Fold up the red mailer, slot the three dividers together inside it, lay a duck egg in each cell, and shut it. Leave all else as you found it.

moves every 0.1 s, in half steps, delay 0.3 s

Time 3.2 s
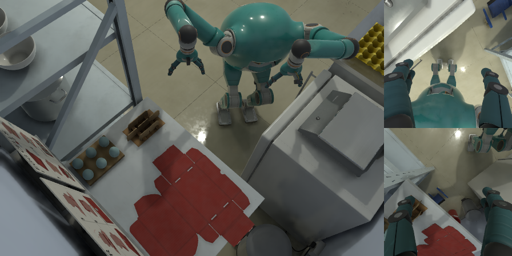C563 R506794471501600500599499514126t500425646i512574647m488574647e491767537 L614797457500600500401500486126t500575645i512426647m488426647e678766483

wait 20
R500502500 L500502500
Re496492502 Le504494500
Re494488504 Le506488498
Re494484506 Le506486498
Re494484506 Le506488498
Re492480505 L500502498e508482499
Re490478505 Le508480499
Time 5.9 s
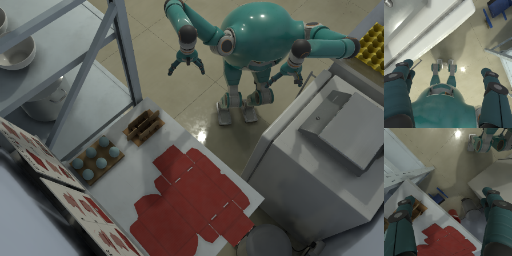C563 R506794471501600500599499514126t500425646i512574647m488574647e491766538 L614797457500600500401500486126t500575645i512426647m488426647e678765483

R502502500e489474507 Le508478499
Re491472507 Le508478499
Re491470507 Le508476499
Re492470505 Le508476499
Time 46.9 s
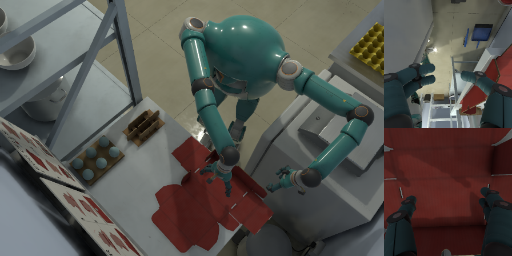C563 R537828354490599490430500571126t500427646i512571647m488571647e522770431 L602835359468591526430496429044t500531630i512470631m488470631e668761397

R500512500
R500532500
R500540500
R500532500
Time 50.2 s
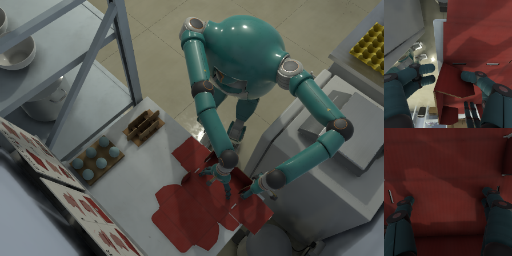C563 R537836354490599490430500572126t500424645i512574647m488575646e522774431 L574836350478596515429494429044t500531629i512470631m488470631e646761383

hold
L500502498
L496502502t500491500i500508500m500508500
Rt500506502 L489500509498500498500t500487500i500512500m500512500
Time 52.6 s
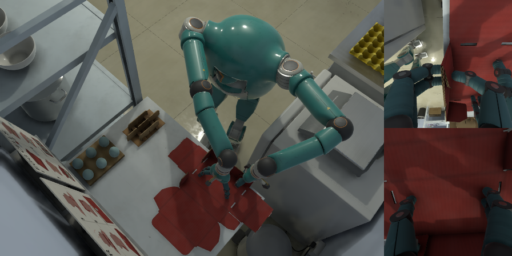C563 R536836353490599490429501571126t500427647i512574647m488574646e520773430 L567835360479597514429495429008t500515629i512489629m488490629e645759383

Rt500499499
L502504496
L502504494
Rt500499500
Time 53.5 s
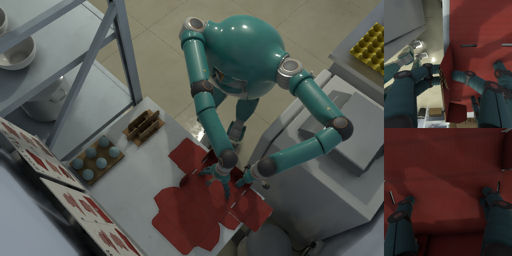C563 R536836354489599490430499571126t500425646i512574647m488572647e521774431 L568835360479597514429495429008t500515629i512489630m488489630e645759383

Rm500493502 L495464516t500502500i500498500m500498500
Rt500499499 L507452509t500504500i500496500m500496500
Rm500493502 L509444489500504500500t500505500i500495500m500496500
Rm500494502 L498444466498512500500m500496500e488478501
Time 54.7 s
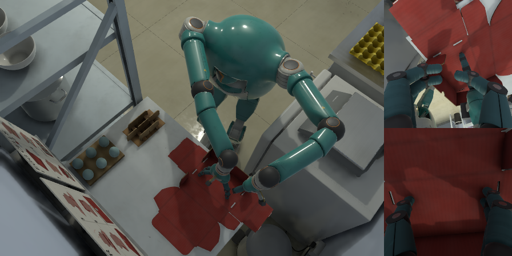C563 R536836354489599490430499571126t500424645i512574647m488573647e522774431 L564817340483598510403485479020t500520630i512482631m488482630e635756380

Rm500495502 L483544427486574501500
L482548437486566501500
Rm500495502 L483544447488552499500
L487538461492532499500
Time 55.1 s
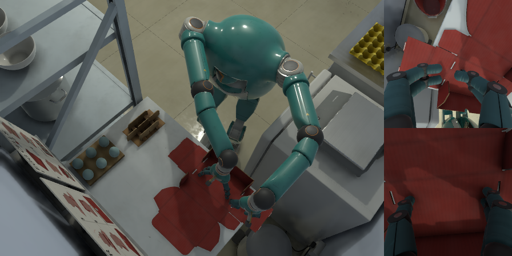C563 R536836354489599490430499571126t500425646i512574647m488573647e522774431 L562823322486599508408484537021t500520630i512482631m488482631e618764376

L490526475496516500500
L497514486
Rm500495502 L498506494
Le506498500
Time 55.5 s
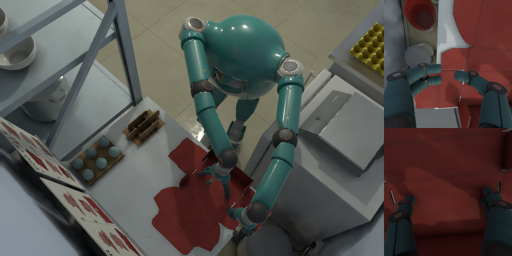C563 R536836354489599490430500571126t500425646i512574647m488574647e521774431 L558831313488599506425487565021t500520630i512482631m488482631e598773377

hold
hold
hold
hold
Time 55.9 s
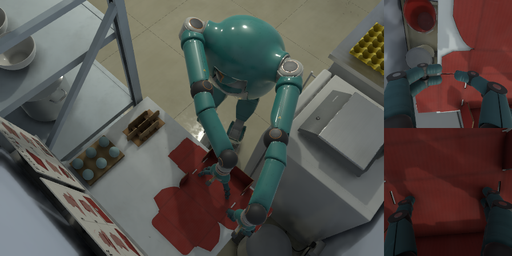C563 R536836354489599490430500571126t500425646i512574647m488574647e521774430 L558832312489599506426488567021t500520630i512482631m488482631e590775379

R506518502
R509518509500504498500t500499500 L500502500500504500500
R515520519500508498500 L498502506500508500500
R522520534500512498500m500495502 L497500512500512500500
R525520540500514498500t500501500 L499498518500514500500
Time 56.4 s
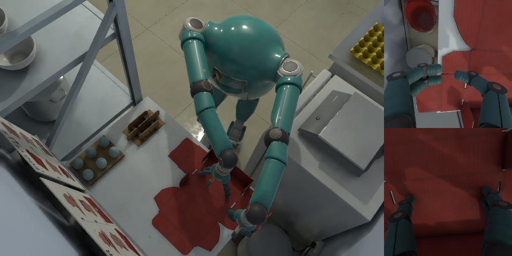C563 R536836354489599490430500571126t500425646i512574647m488574647e521774430 L558832312489599505426488566021t500520630i512482631m488482631e590775378

R520520535500512496500 L497500518500512500500
R514520525500508496500e480484503 L497500512500508500500
R511520515e490492501
Rt500503501
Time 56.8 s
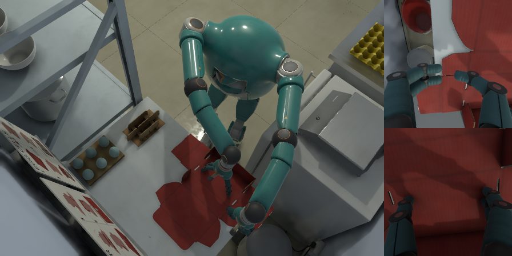C563 R539836359488599491435499576126t500423645i512574647m488574647e514768430 L558832314489599506432488572021t500520630i512482631m488482631e599772376

hold
Rm500494502
hold
Rt500504502
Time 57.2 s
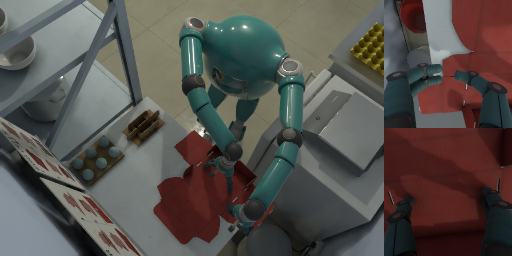C563 R541836362488599492437499578126t500423645i512574647m488574646e512766431 L557832316490599507434488575021t500520630i512482631m488482631e601770376

L500500500
Rt500505502 L498500502
hold
Rt500505502m500493503
R506518506500502498500
Rt500506502
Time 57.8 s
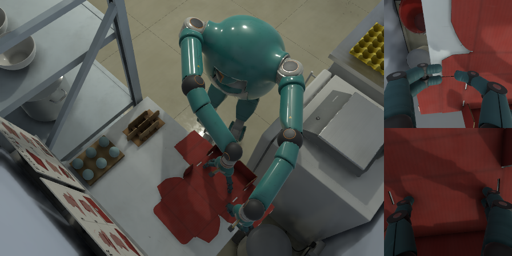C563 R541836362488599492437499578126t500423645i512574647m488575646e512766431 L557832316490599507434488575021t500520630i512482631m488482631e602770376

L502508500
R504520504m500492503 L504522502502498500500
Rt500506503 L506532504502496500500
L506536504500496502500
L506532502
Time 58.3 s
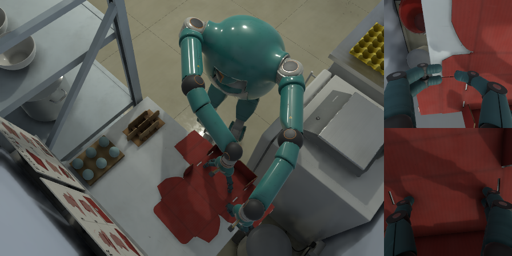C563 R541836362488599492438499578126t500424645i512574647m488575646e512765431 L557833316490599507434488574021t500520630i512482631m488482631e602770376

Rt500507503 L504526500500498500500
Rm500491504 L500520500
L498516500
L496514504
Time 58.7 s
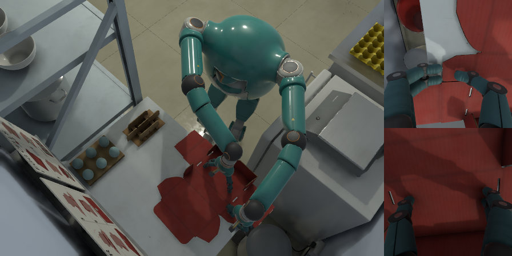C563 R541836362488599491438499578126t500424645i512574647m488575646e512765431 L558840317488599507433487573021t500520630i512482631m488482631e606773375

Rm500490503 L489512509
L485512515m500499502
L483512517e508508499
R504520502t500506502 L483508517m500500503
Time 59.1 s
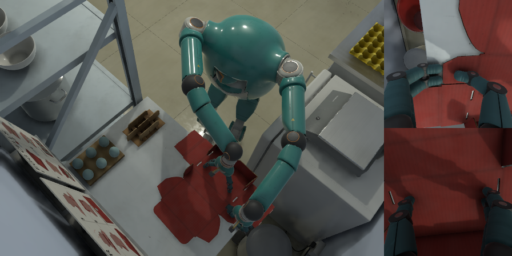C563 R541836362488599491438499578126t500424646i512574647m488575647e512766431 L558841318489599506432488572019t500519629i512482630m488483629e606774375

L485498513m500502502
Rm500488504 L487490513i500504500m500504502
L487480513i500506499m500506500
Rm500487505 L483472513i500508497m500508498
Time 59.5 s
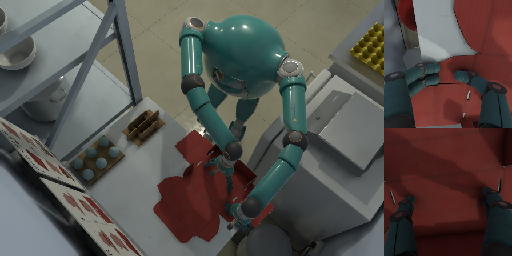C563 R541836362489599491438500579126t500426646i512574647m488576646e511765431 L557840319489599505432489572025t500519630i512478632m488477631e608773375

Rt500504501m500486505 L479468517504502504500i500510496m500510497
Rt500503501m500485505 L474468522506502506500i500511495m500512496
L472470528510500507500i500512495m500513496
Rt500501501m500484505 L466476534510500507500i500512495m500514495
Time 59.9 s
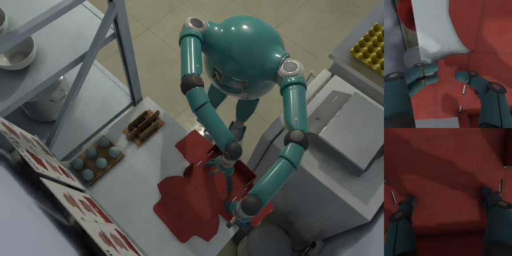C563 R541836362489599491438501579126t500427646i512574647m488577645e511765431 L556836321489599506432488572027t500520630i512476634m488475634e608771375

Rm500483505 L459486539512502507500i500511495m500513496
Rt500501500 L457498543511502509500i500508497m500511498
Rt500501500m500483505 L463508538511500509500i500502501m500505502
Rt500501500 L468512530511500509500i500498503m500499505
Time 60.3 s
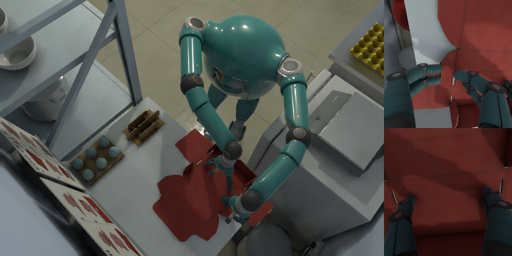C563 R541836362489599491439501579126t500427646i512574647m488576646e511765431 L551827325485598510432483572019t500520630i512485628m488483628e609767376

L470512528509500509500i500494503m500494506
L472514526507500509500i500493503m500493505
Rm500483506 L479520521507500509500i500494502m500493503
L481528517508500507500m500493502
